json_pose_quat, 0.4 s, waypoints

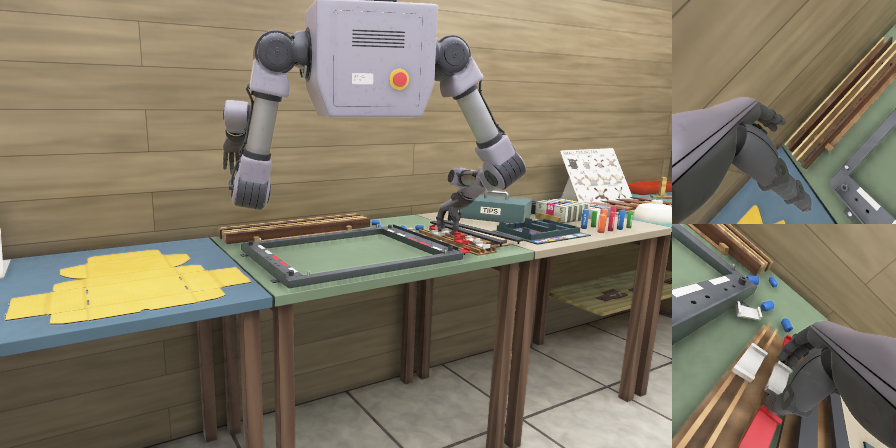R 438 -442 33, 4 1 -100, 96 26 4, 52, tips 15 13 124, 23 80 125, 5 80 125, -11 40 66, -27 38 60. L 430 300 255, 0 0 -100, -100 0 0, 96, tips 15 12 123, 26 -105 124, 5 -106 125, -16 -106 122, -40 -102 103. Base. Camera -1239 349 462, 95 -21 -22, -21 -98 0
{"right": {"position": [0.438, -0.442, 0.033], "rotation": [0.013, 0.606, 0.795, 0.017], "gripper": 0.052, "thumb": [0.015, 0.013, 0.124], "index": [0.023, 0.080, 0.125], "middle": [0.005, 0.080, 0.125], "ring": [-0.011, 0.040, 0.066], "little": [-0.027, 0.038, 0.060]}, "left": {"position": [0.430, 0.300, 0.255], "rotation": [0.000, -0.707, 0.707, 0.000], "gripper": 0.096, "thumb": [0.015, 0.012, 0.123], "index": [0.026, -0.105, 0.124], "middle": [0.005, -0.106, 0.125], "ring": [-0.016, -0.106, 0.122], "little": [-0.040, -0.102, 0.103]}, "base": [0.000, 0.000, 0.000]}

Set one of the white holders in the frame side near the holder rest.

{"right": {"rotation": [0.009, 0.606, 0.795, 0.015], "gripper": 0.039, "thumb": [0.015, 0.019, 0.124], "index": [0.023, 0.074, 0.125], "middle": [0.005, 0.074, 0.125]}}
